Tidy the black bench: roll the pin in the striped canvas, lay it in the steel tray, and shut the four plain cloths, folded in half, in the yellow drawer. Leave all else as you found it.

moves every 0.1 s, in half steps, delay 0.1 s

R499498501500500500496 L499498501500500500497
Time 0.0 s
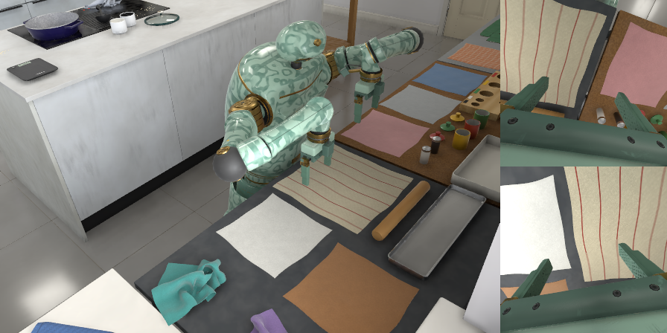C536 R541705515500600501565499576110e478667482 L588690573500600500565500576110e634648628

R503500500500510500500 L499500501500492500500
R507500499500524500495 L501500501500478500496
R517500497500532500500 L504502501500470500500
R526502495500534500496 L506502503500466500497
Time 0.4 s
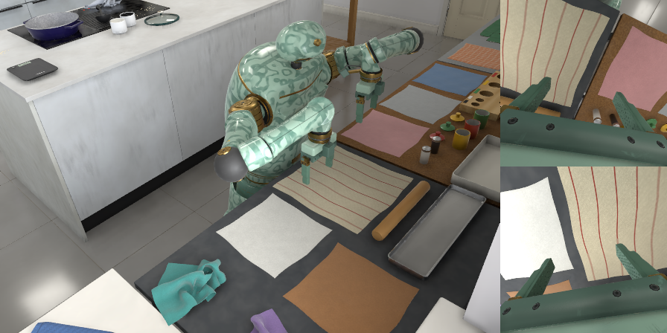C536 R542705515500600501573499568102e479667482 L588690573500600500557500582103e635648628

R535504493500536500500 L507504504500466500500
R544504491499536499496 L508504506500466500497
R552504488499536499500 L511506506500468500500
R558506488500534500496 L511506506500468500496
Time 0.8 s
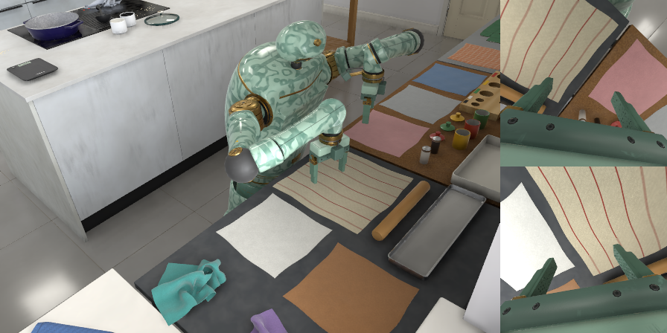C536 R551706513500600501588499547094e486668481 L590691574500600500534500594097e636650629

R562508486500534500500 L513508507500468500500
R567508485499534499496 L515508507500468500497
R569508485499536499500 L515510507500468500500
R572508485499536499496 L515510507499466499497
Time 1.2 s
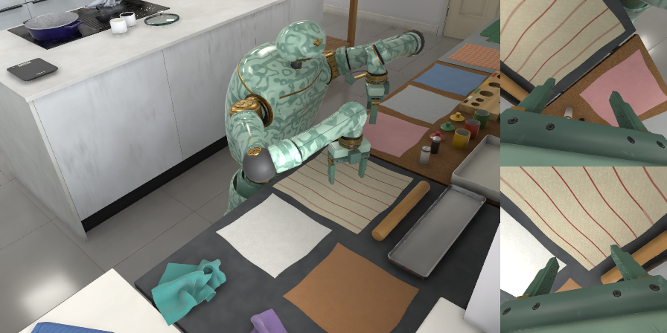C536 R565708510500600501598500522086e497669481 L593693575500600500511500599090e637652631

R572510485499534499500 L517510509499466499500
R571510484499534499496 L517510509500468500496
R571510484499534499500 L518510507500468500500
R571510484499536499496 L518510507500468500497
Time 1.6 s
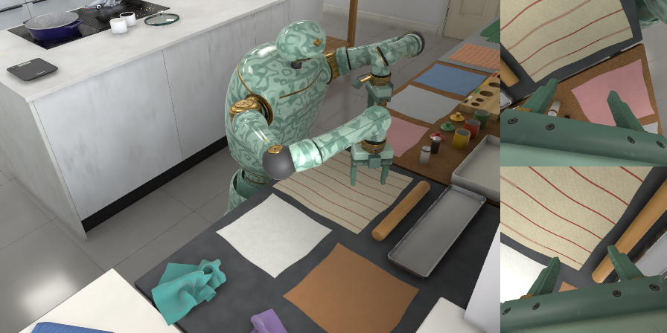C536 R580710507499600501600501496078e510670484 L597695577500600500486500599083e639654634

R565510486499536499500 L518510510500468500500
R560510486499534499496 L518510510500468500497
R552510488499534499500 L517510509500466500500
R547510491499536499496e539516520 L515510507501466499496e507518510
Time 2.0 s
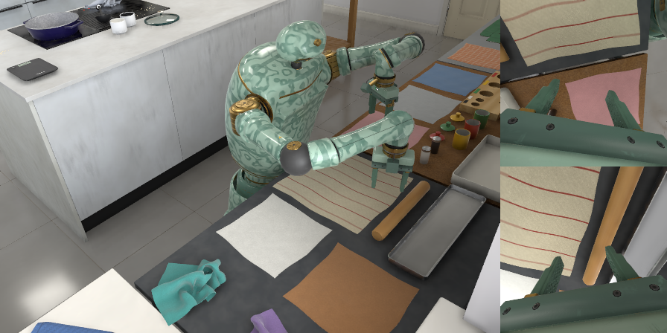C536 R594713503499600500595501470070e522671489 L602697578500600500462500592077e640657638

R538510493499536499500 L515508507501468499500
R530512493499534499500 L515508507500468500497
R521512496497528497500 L515508507500468500500
R514514497500520497500 L514508506500468500497
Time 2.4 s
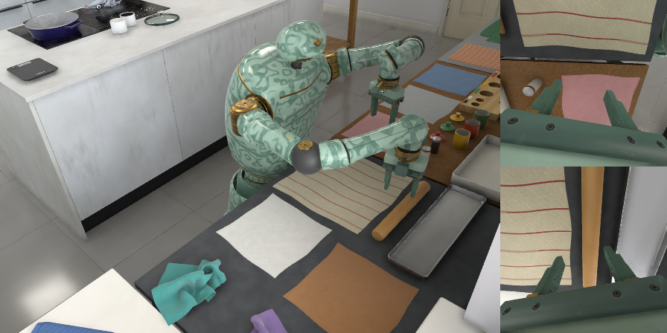C536 R602716502499600500584501446066e530673493 L605700580500600500440500580070e641660640

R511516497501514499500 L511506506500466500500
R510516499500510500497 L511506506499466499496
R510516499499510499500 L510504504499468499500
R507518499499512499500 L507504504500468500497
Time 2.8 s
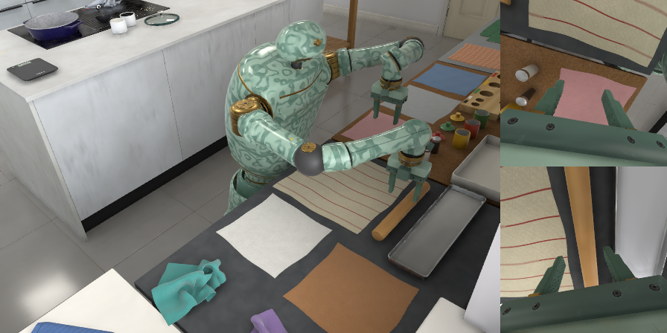C536 R604719501500600500578500438063e532676494 L608701581500600500422500563063e642663643

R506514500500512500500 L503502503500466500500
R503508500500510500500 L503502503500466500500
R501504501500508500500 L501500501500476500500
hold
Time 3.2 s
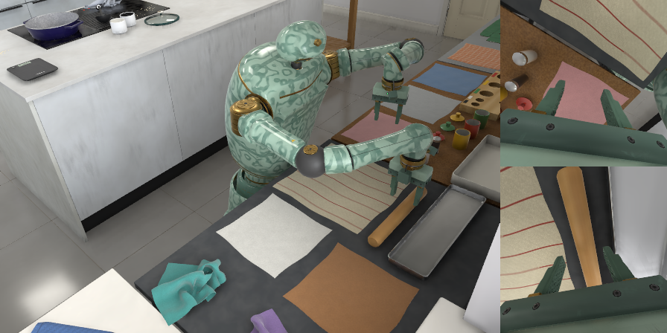C536 R605722501500600500573500431063e533678495 L609702581500600500409500542060e643664643

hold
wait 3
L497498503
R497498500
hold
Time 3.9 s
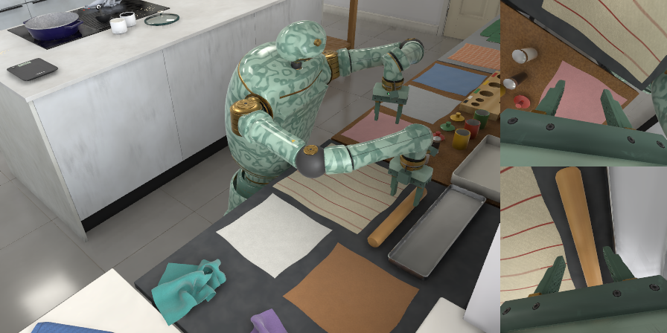C536 R606723501500600500572500431063e534678495 L609702581500600500409500541060e643665643

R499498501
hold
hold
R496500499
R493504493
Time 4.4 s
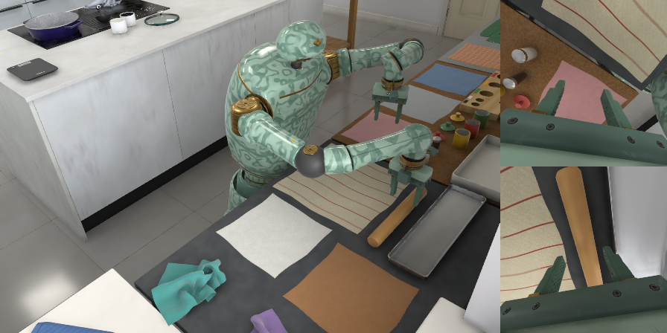C536 R605722501500600500572500431063e533678495 L609702581500600500409500541060e643664644

R487512487
R483516480
R483518480
R485520484
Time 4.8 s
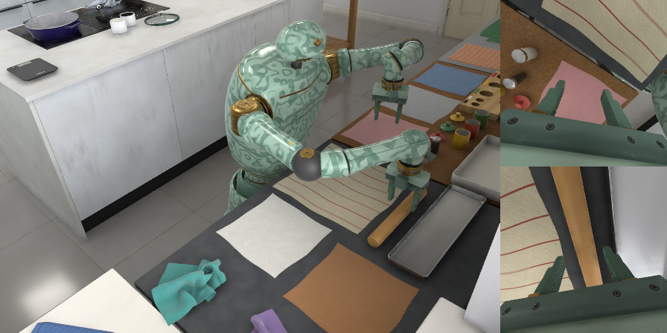C536 R603725498500600500572500431063e531680493 L609702581500600500409500541060e643665644

R489522489
R493524493
R496524499
R497524500
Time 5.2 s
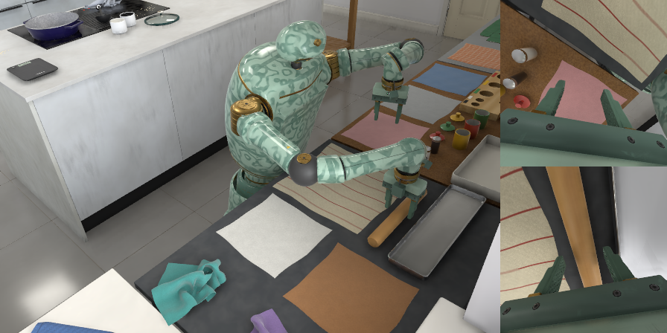C536 R601730496500600500572500431063e528682492 L609702581500600500409500541060e643665644

R499520499
R499514499
R499508501
R499502501
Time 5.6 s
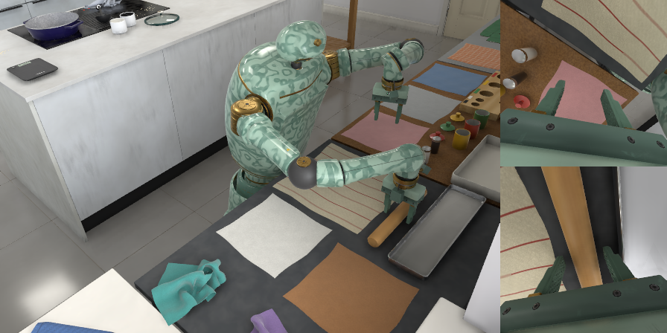C536 R601735495500600500572500431063e528685492 L609702581500600500409500541060e643665644

hold
R499498501499500499462
hold
R500498500500500500500
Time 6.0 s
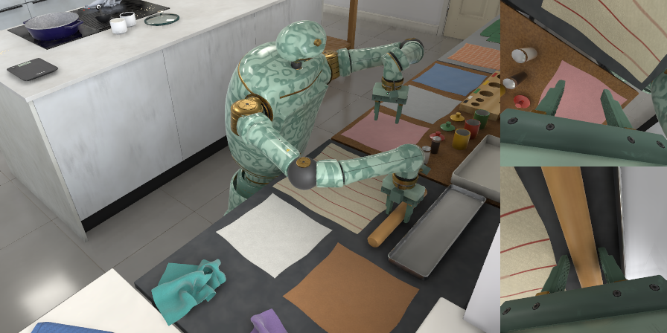C536 R601735495500600500572500431037e528685492 L609702581500600500409500541060e643664644

hold
hold
hold
R497492503 L500498500500490500500
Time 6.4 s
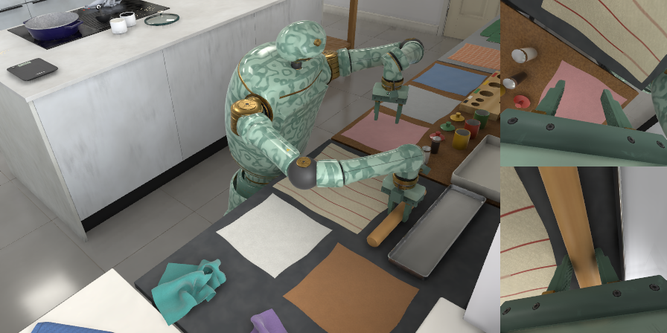C536 R601735495500600500572500431037e528685492 L609702581500600500409500541060e643665644

R496482504 L499498499500480500497
R493470507e497492497 L497500500500478500500
R493466510 L497500500500478500500
R490468513 L499502499500478500500
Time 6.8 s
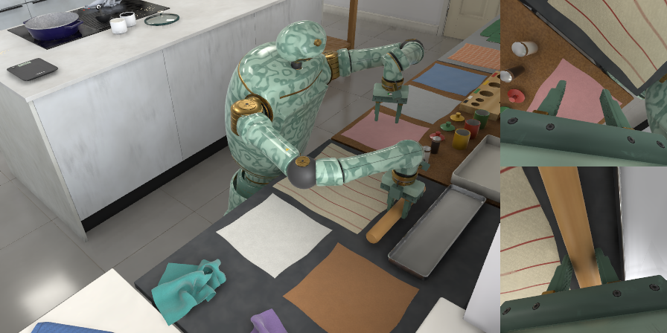C536 R600731496500600500572500431037e527684491 L609702581500600500404500529057e643665643

R489474514 L499502496501478499500
R483482522 L497502494501478499500
R476492532 L497502494499478499500
R464496546 L496502496499480499500
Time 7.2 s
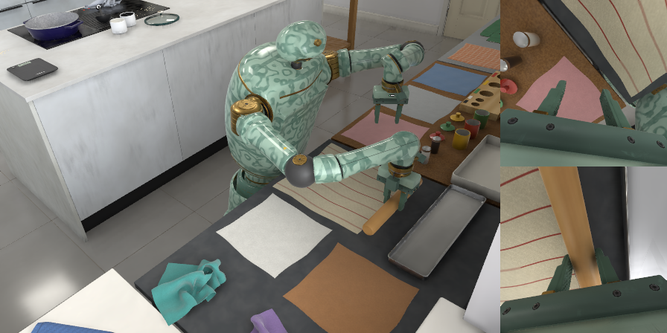C536 R597727500500600500572500431037e526682490 L609703580500600501401500512057e643666641

R454496559 L496502496500480500497
R444496569 L497502494500478500500
R438498577 L497504494500478500500
R436498583e482522496 L497504494500478500500
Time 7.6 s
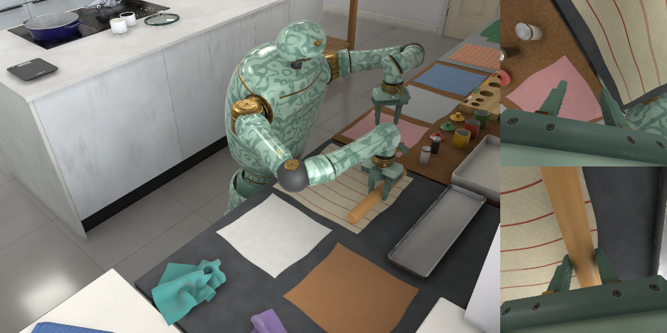C536 R587726513500600499572499431037e520684488 L608703578500600500400500496054e643667640

R434496587 L496502493500478500500e500514489
R434496587 L497502491500478500500
R436498583 L497504491500480500500
R440498576 L499504493499480499497
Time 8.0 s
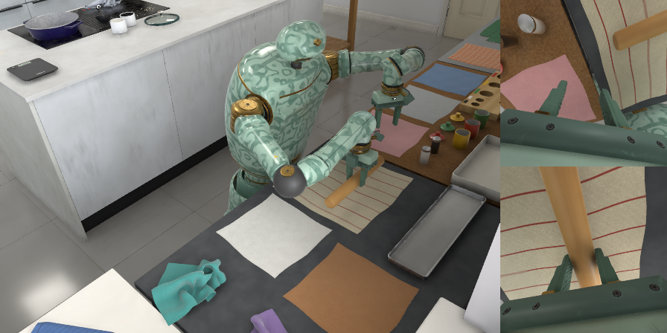C536 R573726531500600500572500430037e517688487 L608704577500600501402500480054e643670637

R446498570 L497504494499478499500
R456498558e514498506 L496504493500478500500
R467500544e513490504 L496502493500478500500
R476502532e510496504 L497502494500478500500
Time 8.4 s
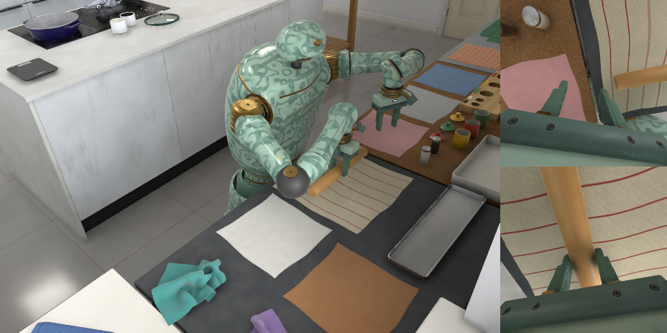C536 R562726544500600500572500431037e519690488 L607706575500600500406500465051e642671636

R481508524 L497502494500478500500
R486516520 L497504494500480500497
R489520517 L497504494500480500500
R490518513 L499502496500478500500
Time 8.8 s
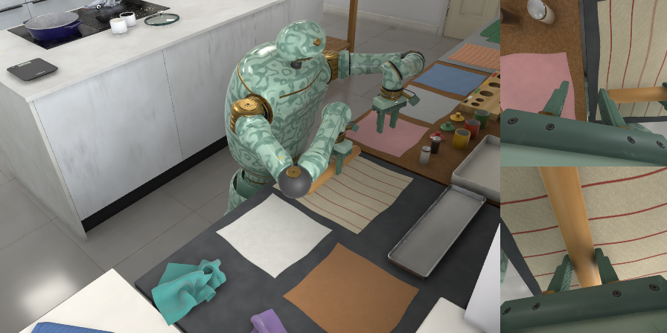C536 R559729549500600500572500431037e521691489 L607706574500600500413500450048e642672634

R493516510 L499500496499478499500
R496512504 L497500497499478499500
R499510501 L497500497500478500500
R500506500 L499500499500478500497
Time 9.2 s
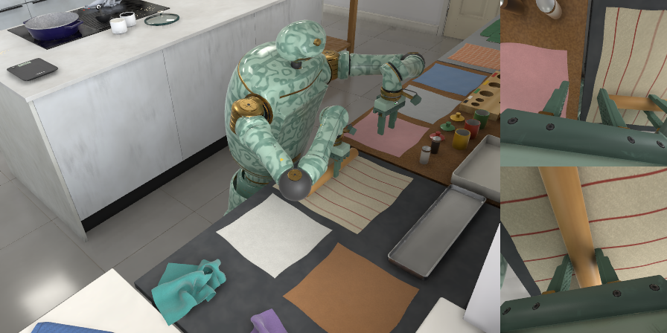C536 R558733551500600500572500431037e521694490 L607707573500600500423500436048e642674633

R500502500 L500500500500480500497
L499500501500488500500
R499498501
hold
